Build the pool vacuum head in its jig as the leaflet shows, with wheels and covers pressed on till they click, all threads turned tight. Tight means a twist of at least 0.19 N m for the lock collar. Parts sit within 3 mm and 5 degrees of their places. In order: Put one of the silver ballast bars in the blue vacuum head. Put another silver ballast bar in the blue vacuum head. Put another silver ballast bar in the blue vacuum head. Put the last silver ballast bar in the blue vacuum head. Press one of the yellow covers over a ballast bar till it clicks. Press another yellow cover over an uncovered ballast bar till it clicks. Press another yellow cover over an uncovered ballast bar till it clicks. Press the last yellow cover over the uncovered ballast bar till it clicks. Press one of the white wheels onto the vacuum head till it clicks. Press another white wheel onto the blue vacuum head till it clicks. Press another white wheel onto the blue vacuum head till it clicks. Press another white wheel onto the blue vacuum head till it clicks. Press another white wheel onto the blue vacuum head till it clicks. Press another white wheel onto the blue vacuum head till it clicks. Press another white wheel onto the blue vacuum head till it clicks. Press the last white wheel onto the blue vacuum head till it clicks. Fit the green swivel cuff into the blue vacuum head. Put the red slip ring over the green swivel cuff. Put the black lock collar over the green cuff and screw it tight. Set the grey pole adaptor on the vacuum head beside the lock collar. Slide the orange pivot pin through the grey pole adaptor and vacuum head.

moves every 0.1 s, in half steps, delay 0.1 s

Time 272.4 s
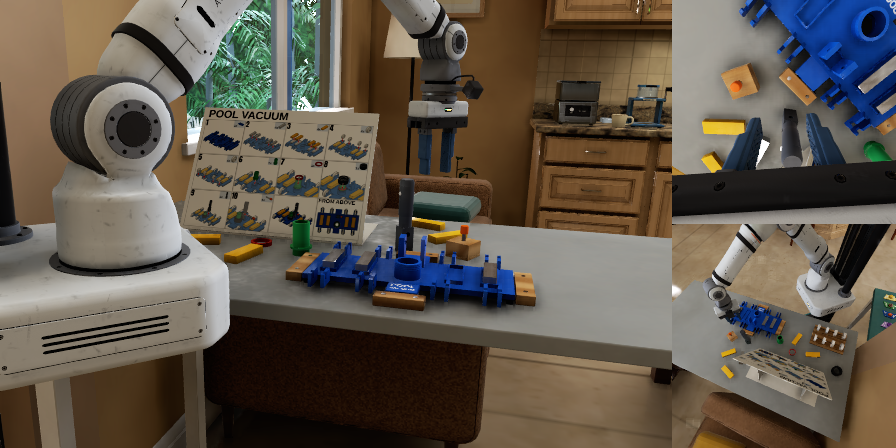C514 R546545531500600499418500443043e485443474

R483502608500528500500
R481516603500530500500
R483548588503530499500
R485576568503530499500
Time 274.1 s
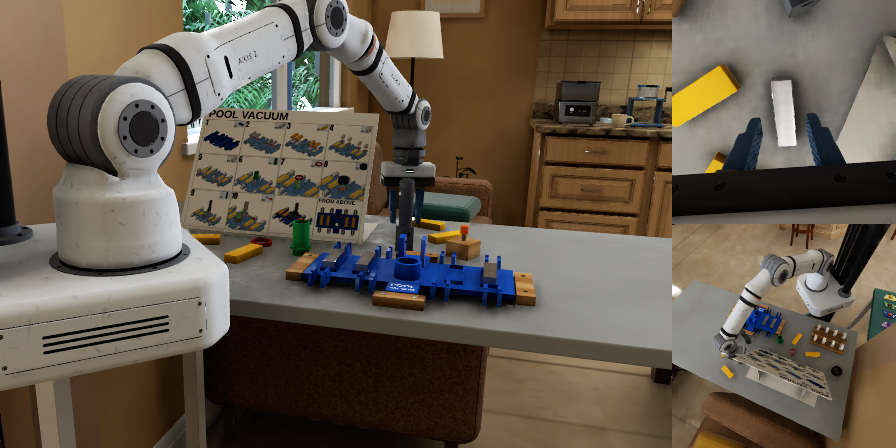C514 R538580570499600499400499492043e489480503

R498516499501500498489
R498522499
R499522497
R501520498
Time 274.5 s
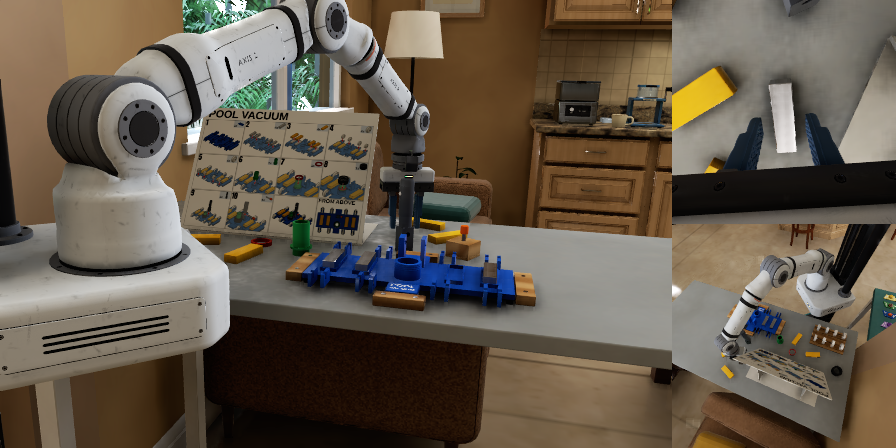C514 R538584570500600500400500492033e489481504

R500512500
R500506500
hold
R500500500500500500477
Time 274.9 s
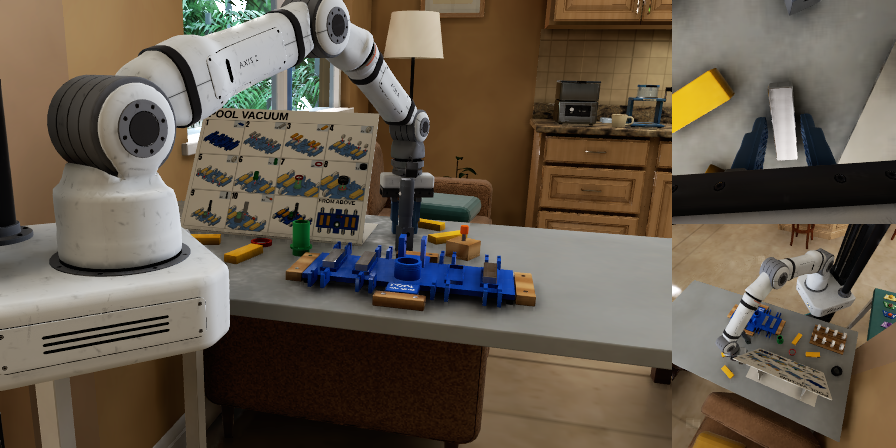C514 R538586570500600500400500492032e489482504

R500498500
hold
hold
hold
